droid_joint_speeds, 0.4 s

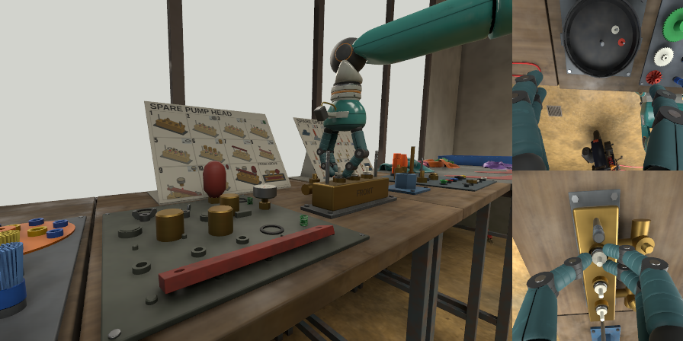R joints 80 113 -49 103 107 -83 18, 454 -477 80, 3 0 -100, 100 0 3, 13, tips 0 -16 145, 12 15 146, -12 14 147. L joints 64 129 -29 101 -56 90 -80, 400 484 192, 0 0 -100, 0 -100 0, 126, tips 0 75 145, 12 -74 147, -12 -74 147. Torso joints 309. Base. Head -34 6. Camera 162 -52 128, 82 -56 -10, -57 -82 0

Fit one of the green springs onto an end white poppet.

[0.00, 0.00, 0.00, 0.00, 0.00, 0.00, 0.00, 0.85, 0.000, -0.004, 0.000, 0.000, 0.003, 0.000, 0.000, 0.003, 0.000, 0.00, 0.00, 0.00, 0.00, 0.00, 0.00, 0.00, 0.00, 0.000, 0.000, 0.000, 0.000, 0.000, 0.000, 0.000, 0.000, 0.000, 0.000, 0.000, 0.000, 0.000, 0.00, 0.00]
